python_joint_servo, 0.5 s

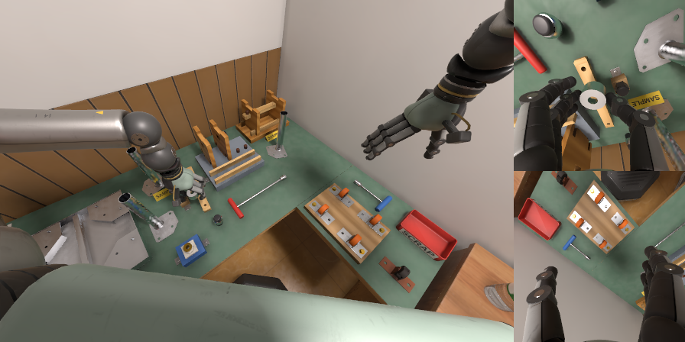R joints -26 138 36 111 -73 39 53, 483 -312 344, -1 0 -100, 0 100 0, 126, tips 0 -75 145, 23 74 147, 0 74 147, -23 74 147. L joints 108 61 -119 130 -73 -9 81, 427 297 107, 11 2 -99, -25 97 0, 34, tips 0 18 147, 23 -42 147, 0 -34 151, -23 -41 147. Torso joints 700. Base. Camera 137 15 658, 60 7 -79, 12 -99 0
right.servo_j([-0.455, 2.407, 0.635, 1.932, -1.267, 0.674, 0.924])
right.gripper.move(0.126)
right.move_thumb(0.000, -0.075, 0.145)
right.move_index(0.023, 0.074, 0.147)
right.move_middle(0.000, 0.074, 0.147)
right.move_ring(-0.023, 0.074, 0.147)
left.servo_j([1.885, 1.059, -2.083, 2.265, -1.270, -0.153, 1.411])
left.gripper.move(0.034)
left.move_thumb(0.000, 0.018, 0.147)
left.move_index(0.023, -0.042, 0.147)
left.move_middle(0.000, -0.034, 0.151)
left.move_ring(-0.023, -0.041, 0.147)
torso.move(0.700)
base.move(0.000, 0.000, 0.000)

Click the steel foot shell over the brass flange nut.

right.servo_j([-0.469, 2.418, 0.635, 1.916, -1.262, 0.676, 0.921])
left.servo_j([1.880, 1.055, -2.084, 2.249, -1.264, -0.150, 1.399])
left.gripper.move(0.019)
left.move_thumb(0.000, 0.011, 0.145)
left.move_middle(0.000, -0.022, 0.149)
base.move(-0.091, -0.077, 0.101)
